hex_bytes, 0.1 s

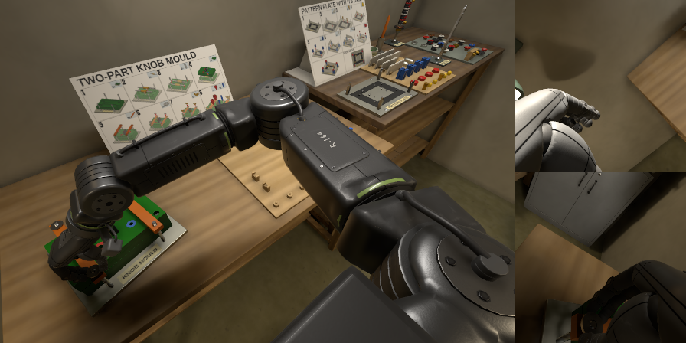R -304 446 180, 2 100 -2, -93 2 -38, 18, tips 13 23 105, 20 53 106, 5 52 105, -9 36 47, -18 35 43. L -531 193 39, 0 100 0, 62 0 -78, 81, tips 13 10 103, 18 -89 104, 3 -90 105, -11 -90 102, -24 -88 86. Base. Head -38 46. Camera 538, 0 72 70, 100 0 0

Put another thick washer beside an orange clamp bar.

800800800800800800C2A800800800800800800800800800800800800800800800800800800800800800000800800800800800800800800800800800800800800800800800800800800
